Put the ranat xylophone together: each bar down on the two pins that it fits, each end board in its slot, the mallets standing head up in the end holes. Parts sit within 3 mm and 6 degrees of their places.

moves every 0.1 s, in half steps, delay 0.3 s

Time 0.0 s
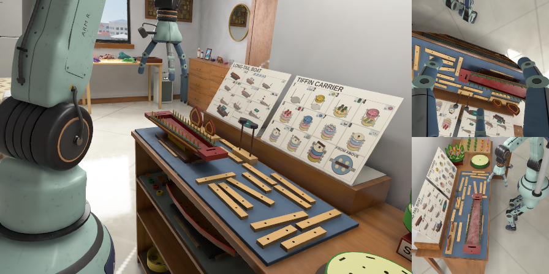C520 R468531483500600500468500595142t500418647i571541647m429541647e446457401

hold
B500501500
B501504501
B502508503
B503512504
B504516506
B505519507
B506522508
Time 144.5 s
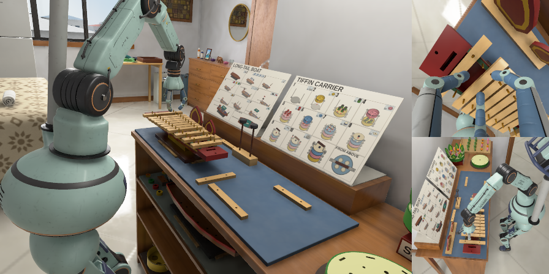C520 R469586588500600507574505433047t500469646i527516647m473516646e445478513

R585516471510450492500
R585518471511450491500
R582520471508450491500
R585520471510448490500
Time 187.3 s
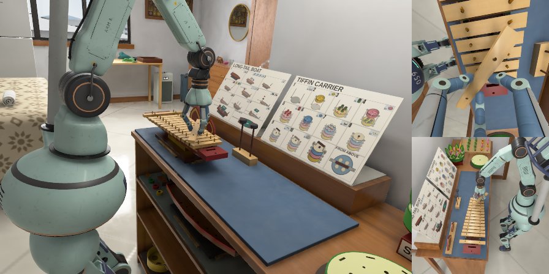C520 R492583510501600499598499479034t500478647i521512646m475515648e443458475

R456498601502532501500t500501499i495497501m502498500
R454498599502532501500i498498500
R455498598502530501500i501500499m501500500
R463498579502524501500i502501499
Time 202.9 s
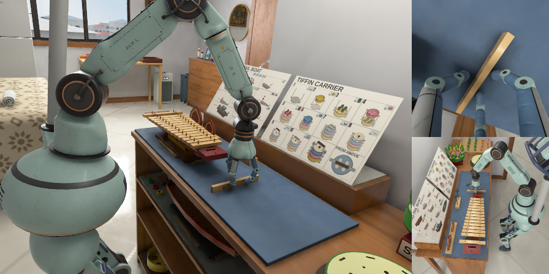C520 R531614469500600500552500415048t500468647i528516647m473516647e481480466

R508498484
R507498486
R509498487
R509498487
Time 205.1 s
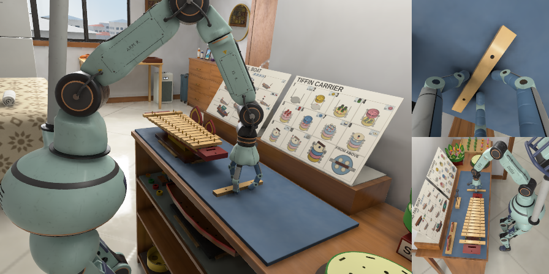C520 R533617464500600500553500415048t500468647i528516647m473516647e484483464

hold
Ri493496500
Rt500505499
Rt500507498i497497500m503497499
Rt500508497i496496499m504496498
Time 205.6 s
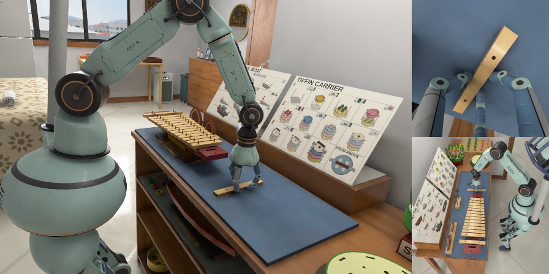C520 R533617464500600500553500415034t500475648i521513647m479513647e484483464

Rt500509495i496495498m504495497
Rt500509495i496494498m504494497
Rt500509495i496493497m504493497
Rt500510496m503492497
hold
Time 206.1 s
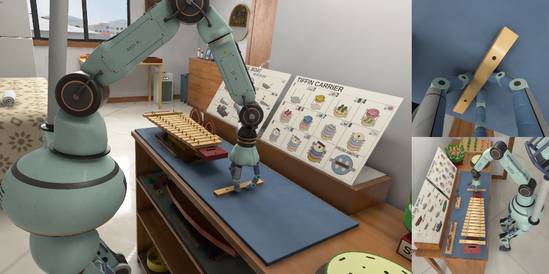C520 R533617464500600500553500415030t500477646i519512647m481512646e484483464

hold
R499470502
R496438507
R488416518
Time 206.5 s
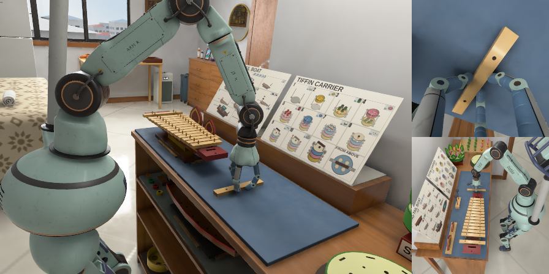C520 R533617464500600500553500415029t500476646i519512646m481511646e484483464

R480408533
R470414547
R463428562
R455446573
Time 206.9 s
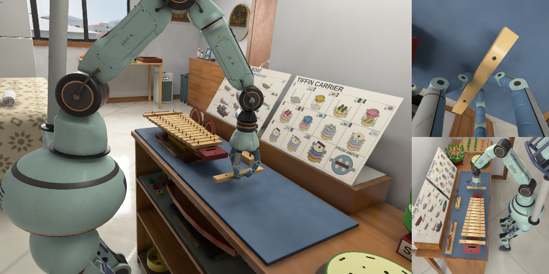C520 R531600468501600500553499415029t500476646i519512646m481511646e473472465

R448460583
R446474587502502501500
R447484589
R445492591
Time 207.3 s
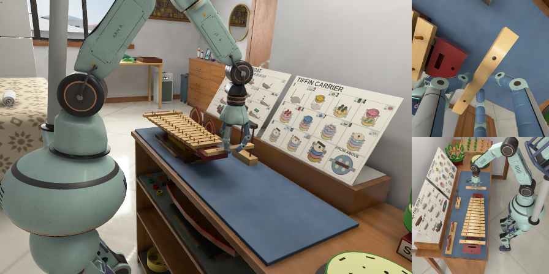C520 R521587483501600499553499415029t500476646i519512646m481511646e460464469

R443496592
R443496592
R444496590
R444496590502502501500
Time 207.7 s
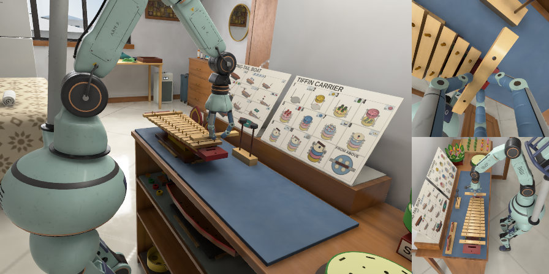C520 R509585503501600499552499415029t500476646i519512646m481511646e453462475

R444496593
R444496593
R445496591
R444496593
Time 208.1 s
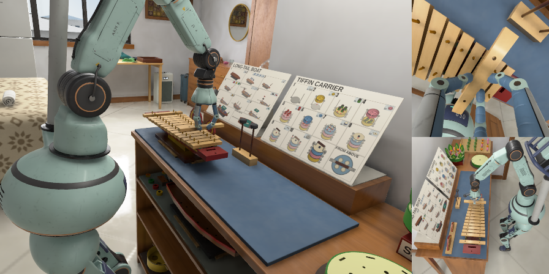C520 R496584523501600499551499414029t500476646i519512646m481511646e449462481

R444496590
R443496592502502501500
R443496592
R444496593
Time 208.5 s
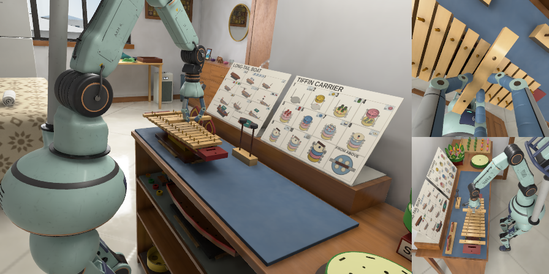C520 R484583543501600499551499414029t500476646i519512646m481511646e446464489

R447496589
R444496590
R443498592
R444502590
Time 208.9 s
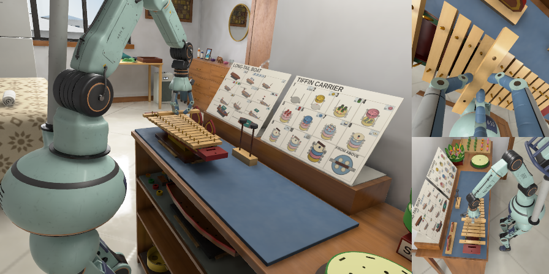C520 R471582563501600499550499414029t500476646i519512646m481511646e443468499

R449504582502502501500
R463510562
R476516539
R487514520
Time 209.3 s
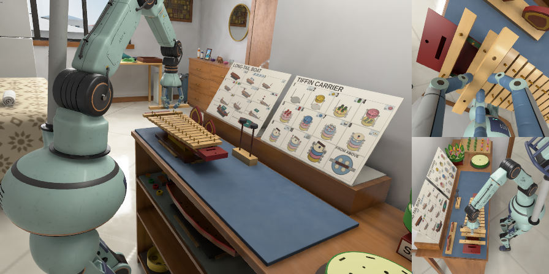C520 R459582582500600499550499413029t500476646i519512646m481511646e439475511

R498506506
R501506498
R501506498
hold
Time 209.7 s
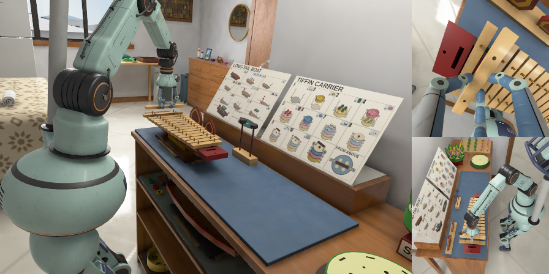C520 R455585588500600500550500413029t500476646i519512646m481511646e438478516

hold
hold
hold
hold
R502504497500498500500
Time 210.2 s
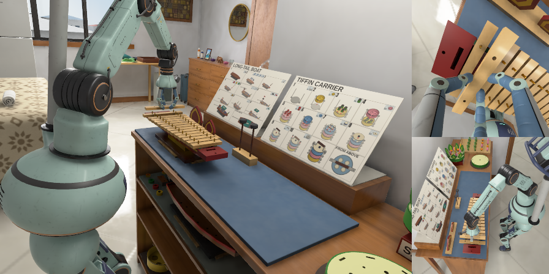C520 R456585588500600500550500413029t500476646i519512646m481511646e438478516

R503508492501496498500
R503512492
R502514497
R501516498
R500516500
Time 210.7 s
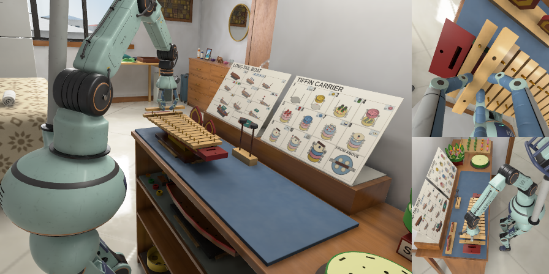C520 R456587587501600501551500414029t500476646i519512646m481511646e438478515

R500518500
R500518500
hold
R500502500
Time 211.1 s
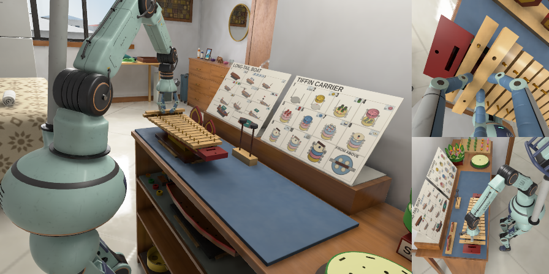C520 R456591587501600500551500414029t500476646i519512646m481511646e439479517

R500500500
hold
Rt500501500i501500500m499500500
Rt500501500m500500501
Rt500499500i501500500m499500500
R501500498t500498500i502501500m498501500
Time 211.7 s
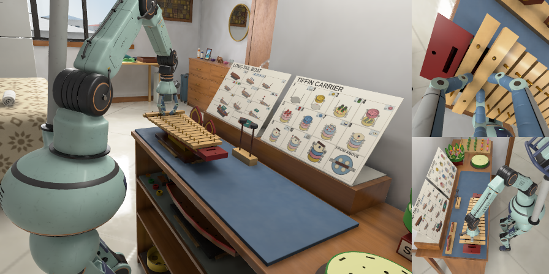C520 R456592587501600501551500414030t500476646i519512646m481511646e439480517

Rt500495500i504502500m496502500
Rt500493499i508504500m493503500
R501496498500498500500t500495499i507503500
R502486497500492500500t500498500
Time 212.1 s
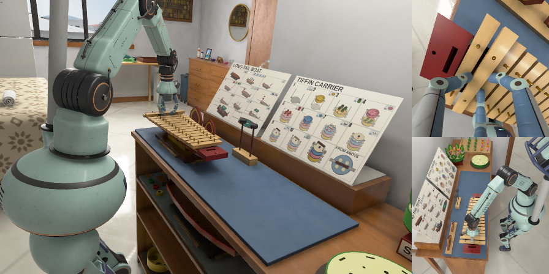C520 R456592587501600501551500414034t500474647i520513647m479513646e439480517

R503478495500484500500i502500500
R504478493500468500500
R508482491498454499500
R511484491497446501500
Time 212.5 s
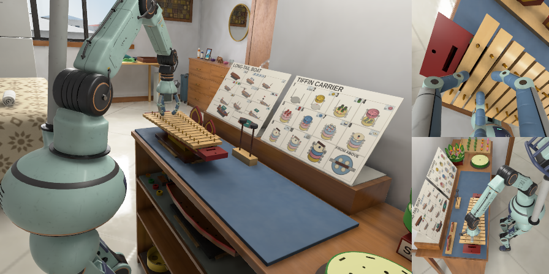C520 R457590586501600501555500416047t500468646i527516647m473515646e439478516

R512486489499442502500
R511488488500444500500
R511490488500444500500
R511492488498442499500
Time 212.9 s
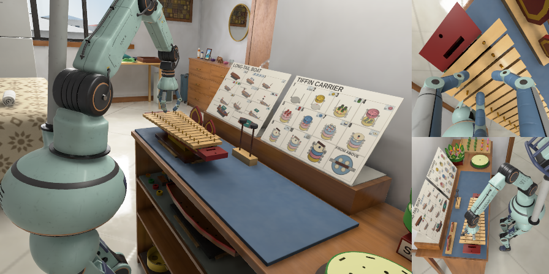C520 R459586584500600500580500441047t500468647i528516647m473515646e440476513

R512492489498442499500
R511492491500444500500
R510492490500444500500
R511492488500444500500
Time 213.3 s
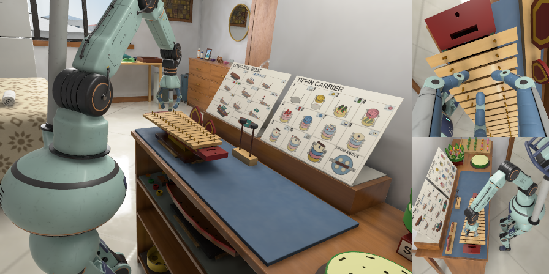C520 R461584581501600500598499480047t500468647i528516647m473515646e440475511

R511492488500444500500
R511490488500444500500
R510490490498444499500
R511492491497444501500
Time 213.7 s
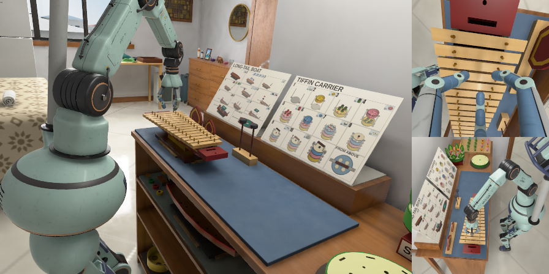C520 R463582579500600501597499523047t500468647i528516647m473515646e441473509

R512492489499444502500
R511492488500444500500
R511492488500444500500
R510492490500444500500
